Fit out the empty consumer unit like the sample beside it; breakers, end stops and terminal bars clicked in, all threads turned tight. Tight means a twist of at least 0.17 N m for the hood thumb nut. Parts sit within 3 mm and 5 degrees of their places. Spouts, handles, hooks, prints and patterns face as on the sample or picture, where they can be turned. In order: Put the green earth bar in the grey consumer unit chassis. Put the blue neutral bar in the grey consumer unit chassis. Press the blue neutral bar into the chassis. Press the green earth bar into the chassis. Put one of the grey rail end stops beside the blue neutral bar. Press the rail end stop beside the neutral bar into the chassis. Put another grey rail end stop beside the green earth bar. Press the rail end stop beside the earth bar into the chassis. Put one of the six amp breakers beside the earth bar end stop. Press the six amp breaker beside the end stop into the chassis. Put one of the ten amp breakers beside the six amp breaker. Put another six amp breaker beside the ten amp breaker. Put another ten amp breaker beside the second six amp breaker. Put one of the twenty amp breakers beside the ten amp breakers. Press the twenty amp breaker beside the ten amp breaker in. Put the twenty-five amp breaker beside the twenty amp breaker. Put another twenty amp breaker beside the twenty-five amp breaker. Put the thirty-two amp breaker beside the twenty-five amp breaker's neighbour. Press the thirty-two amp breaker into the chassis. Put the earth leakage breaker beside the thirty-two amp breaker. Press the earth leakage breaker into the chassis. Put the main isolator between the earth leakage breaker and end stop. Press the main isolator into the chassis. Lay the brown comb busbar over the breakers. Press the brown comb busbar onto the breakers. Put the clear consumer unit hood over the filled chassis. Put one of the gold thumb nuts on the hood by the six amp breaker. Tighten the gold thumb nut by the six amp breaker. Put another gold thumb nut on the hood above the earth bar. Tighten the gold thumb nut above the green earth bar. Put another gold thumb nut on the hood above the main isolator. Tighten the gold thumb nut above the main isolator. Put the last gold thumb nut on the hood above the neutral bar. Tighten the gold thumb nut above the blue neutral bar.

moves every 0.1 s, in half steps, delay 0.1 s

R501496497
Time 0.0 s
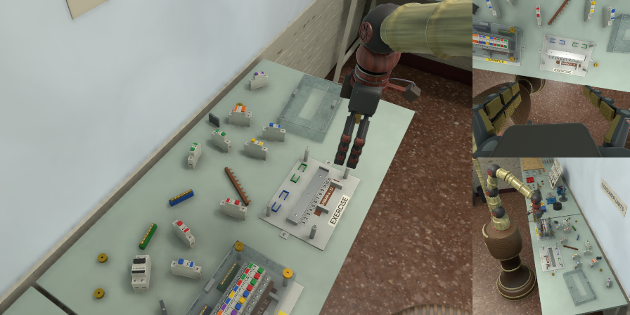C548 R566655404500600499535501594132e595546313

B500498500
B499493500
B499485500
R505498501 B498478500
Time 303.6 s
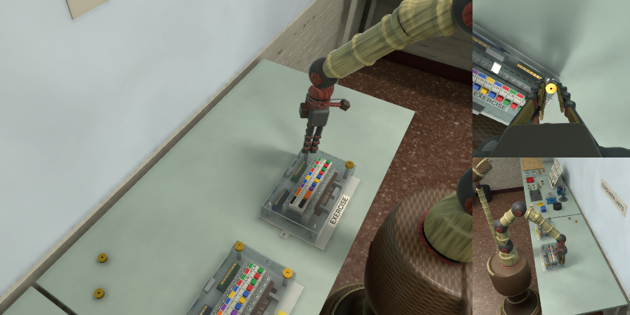C548 R561723469500600500505500600023e613581416

R502496499499612503500
R500496500498612501500
R500496500498612501500
R500496500501612502500
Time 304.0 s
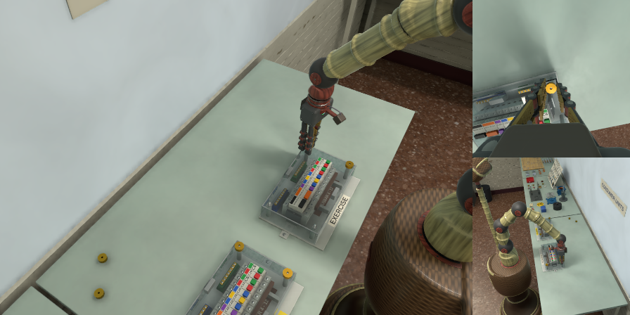C548 R561723469500600500577500563023e613581416

R500496500501612502500
R500496500499612503500
R500496500499612503500
R500496500501610502500
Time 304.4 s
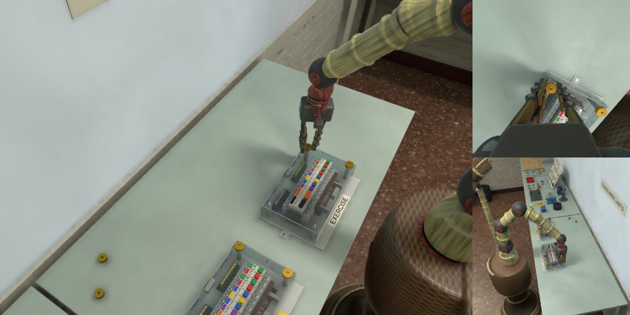C548 R561723469500600500599500485023e613581416

R500496500501610502500
R503496501501612502500
R503496501501612502500
R503496501501612502500
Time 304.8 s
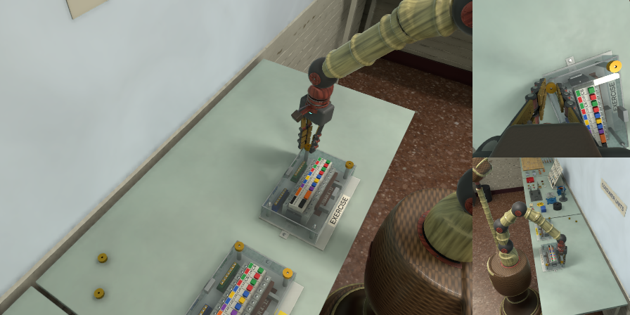C548 R561723469500600500556500417023e613581416

R503496501501612502510
R503496501501612502500
R503496501501604502500
R503496501500566500500
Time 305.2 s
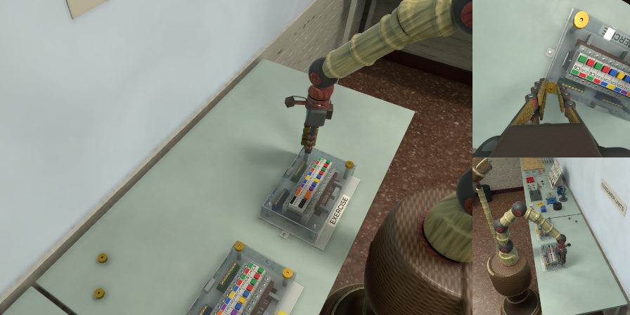C548 R561724469500600500476500403023e613581416

R503496501500524500500
hold
hold
hold
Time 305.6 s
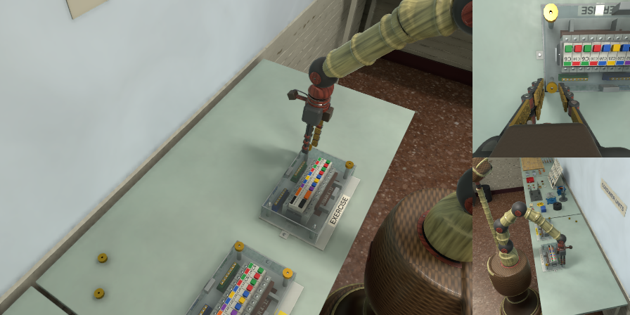C548 R561723469500600500449500414033e613581416

R501496497
hold
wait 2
R501498497500454500500
R501498497500408500500
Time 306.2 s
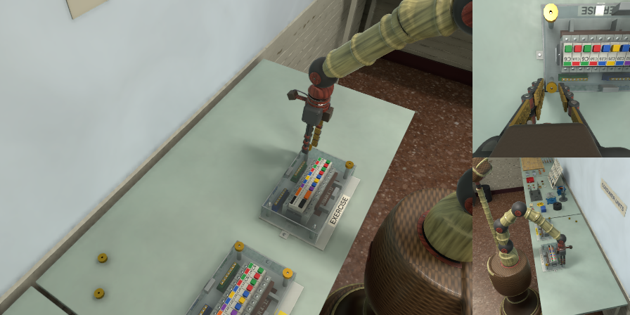C548 R561723469500600500453500412033e613581416

R502498499500390500500
R503496498502388499500
R503496498502388499500
R501496497500388500500
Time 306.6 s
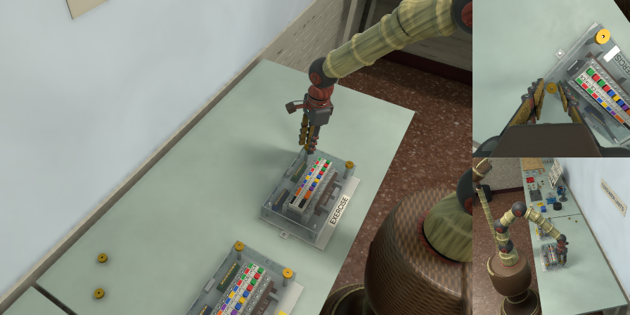C548 R561723469500600500532500405033e613581416

R502498499500388500500
R502498499502388499500
R502496499502388499500
R501496497500388500500
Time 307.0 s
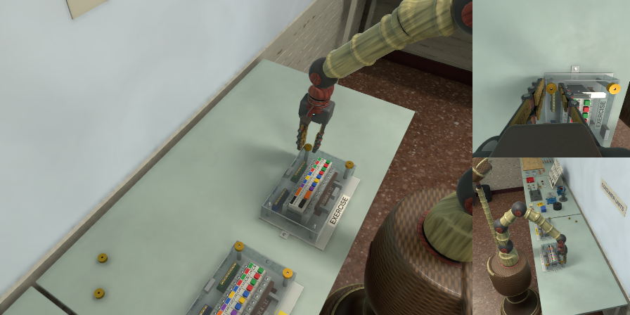C548 R561723469500600500592500460033e613581416

R502496499500388500500
R502498499502388499500
R502496499502388499500
R501496497502388499500
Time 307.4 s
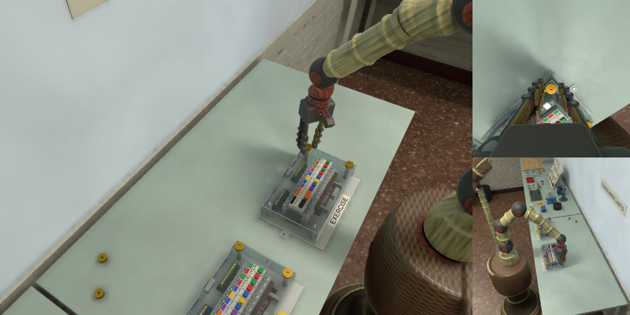C548 R561723469500600500591500541033e613580416

R502496499502388499500
R503498498502388499500
R502498499499388498500
R501498497499390498500
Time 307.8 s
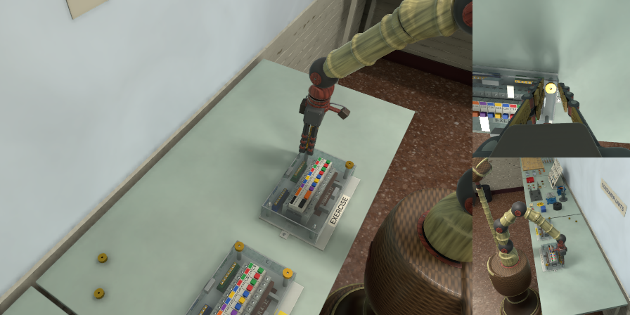C548 R561723469500600500531500595033e614580416

R502496499502390499500
R503496498503388501500
R501496497500388500500
R501498497500388500481
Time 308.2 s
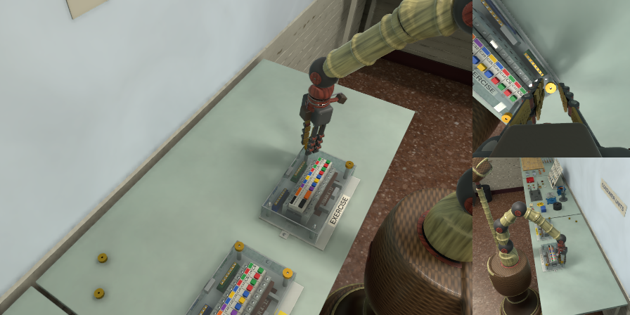C548 R561723469500600500451500587033e614580416

R502498499502388499500
R502498499502396499500
R501496497500436500500
R501496497500486500500
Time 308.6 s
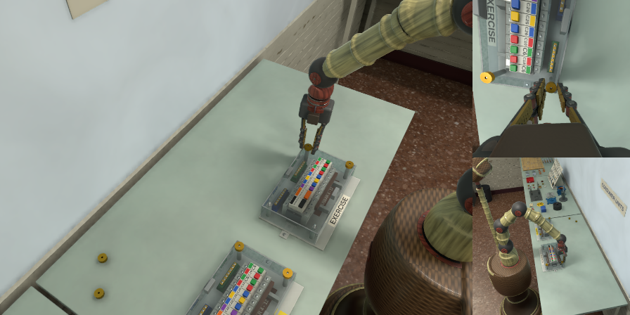C548 R561723469500600500404500528024e613581416

R502496499500544500500
R502496499500588500500
R502496499501608502500
R501496497499610503500
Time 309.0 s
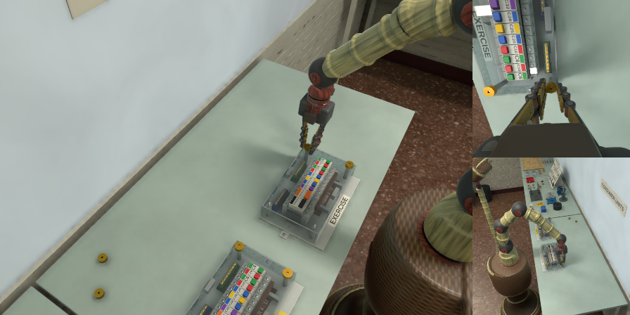C548 R561723469500600500423500563023e613581416

R501496497499610503500
R501496497499610503500
R499496498500610500500
R499496498498610501500
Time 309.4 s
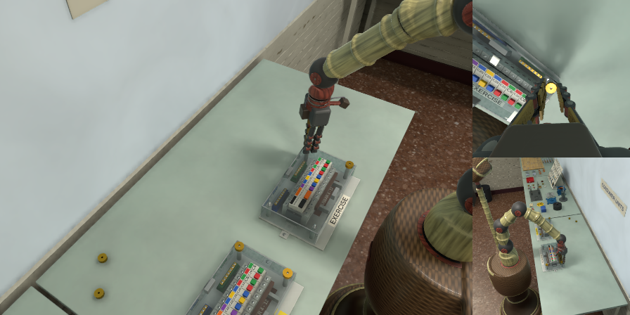C548 R561724469500600500493500600023e613581416

R500496500499610503500
R500496500499610503500
R500496500499610503500
R500496500499610503500
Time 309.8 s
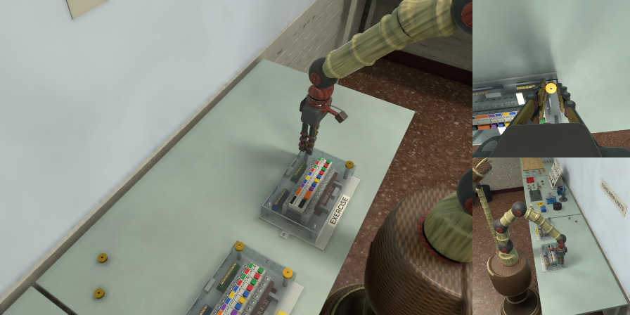C548 R561724469500600500568500573023e613581416

R500496500501610502500
R500496500501610502500
R501496502499610503500
R501496502499610503500
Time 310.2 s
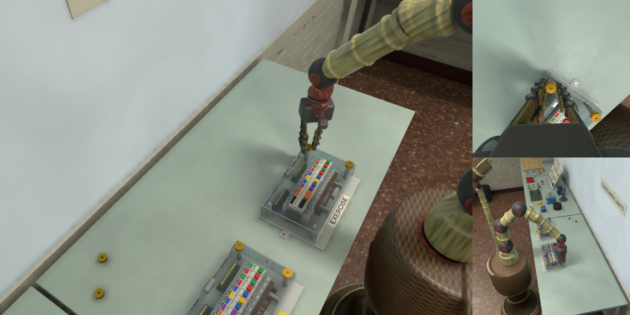C548 R561724469501600500600499500023e613581416

R501494502501610502500
R501494502501604502500
R501494502501570502500
R501494502501532502500
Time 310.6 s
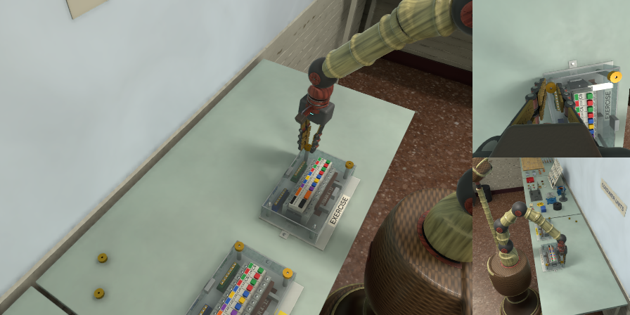C548 R561724469500600499572499430023e613581416

R503494501503510501500
hold
hold
R503494501501514502500
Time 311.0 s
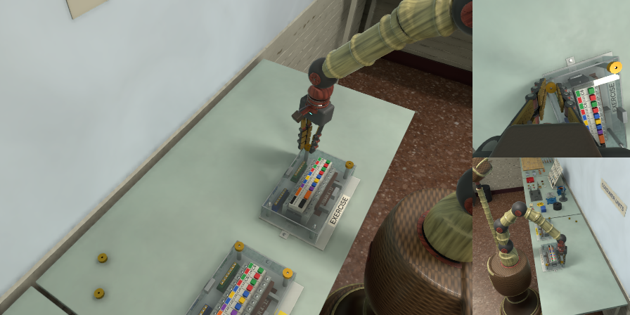C548 R561724469500600500566500425023e613581416

R503494501501528502500
R503494501500520500500
hold
hold
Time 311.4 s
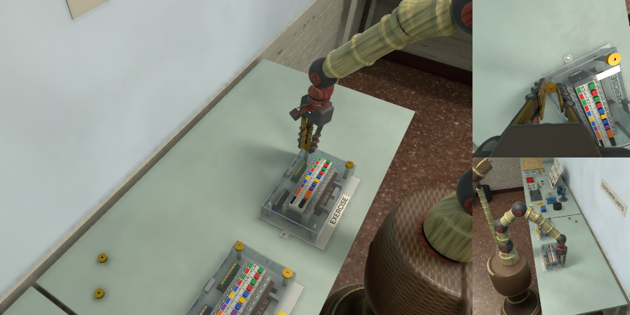C548 R561724469500600499555500417023e613581416

R503494501502514499500
R503494501500528500500
R503494501500520500500
hold
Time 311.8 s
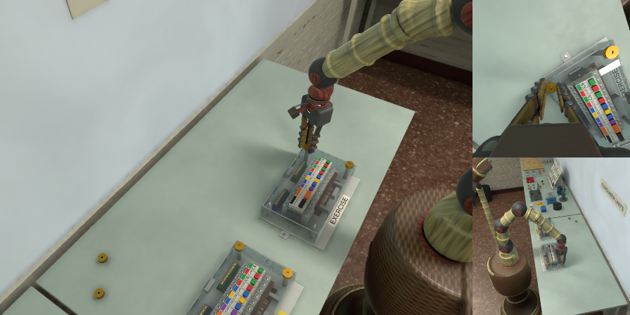C548 R561724469500600499544500410023e613581416

hold
R503494501502514499500
R503494501500526500500
R503494501500520500500
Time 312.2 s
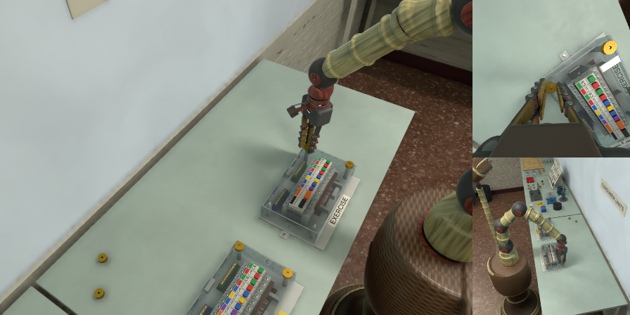C548 R561724469500600500537500407023e613581416

hold
hold
R503494501500532500500
R503494501500566500500
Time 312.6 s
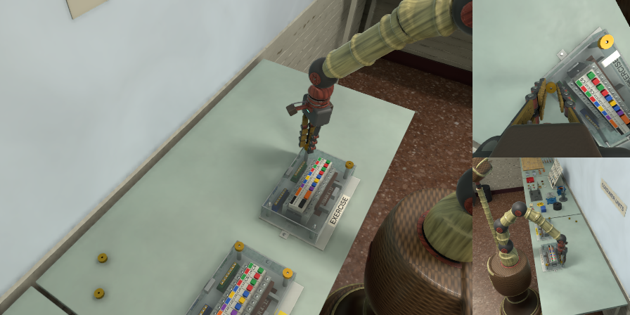C548 R561724469500600499529499404023e613581416

R503494501500580500500
R503494501500580500500
R503494501500580500500
R503494501500574500500
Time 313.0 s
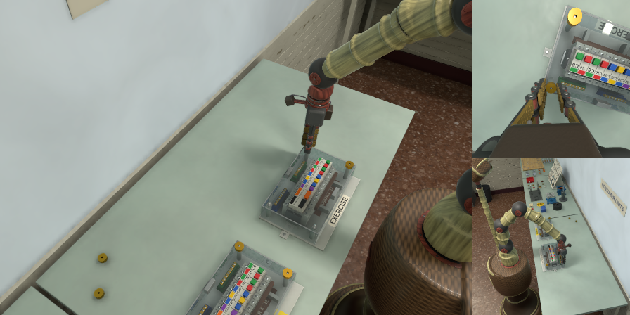C548 R561724469500600500471500404023e613581416

R503494501500552500500
R503494501500528500500
hold
hold
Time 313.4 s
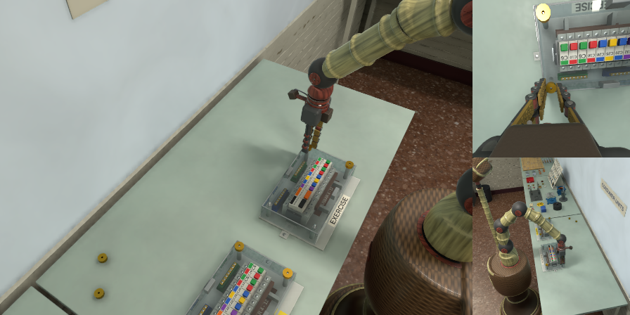C548 R561724469500600500442500419023e613581416

hold
R503494501500498500510
R503494501500496500500
R503494501500494500500
R503494501501486502500
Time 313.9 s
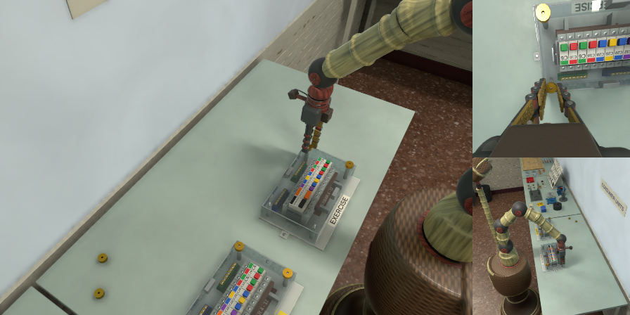C548 R561724469500600500443500418023e613581416

R503494501500450500500
R503496498502412499500
R501498497502396499500
R501498497502392499481
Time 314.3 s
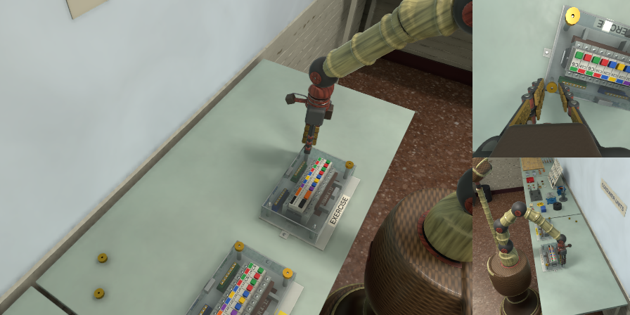C548 R561723469500600500484500401033e613580416

R502498499500392500500
R503498498500400500500
R503496498500438500500
R502496496500484500500
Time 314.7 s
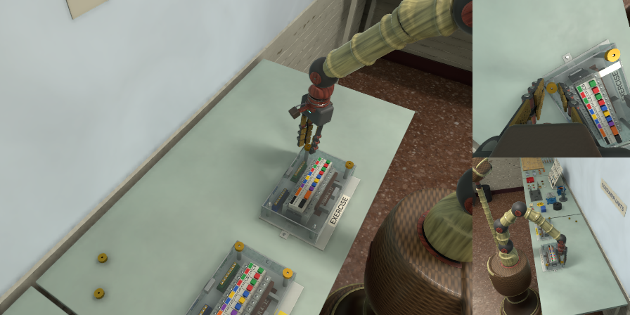C548 R561723469500600500555500416032e613580416

R501498497500526500500
R500498500500550500500
R500498500500544500500
R500496500500524500500
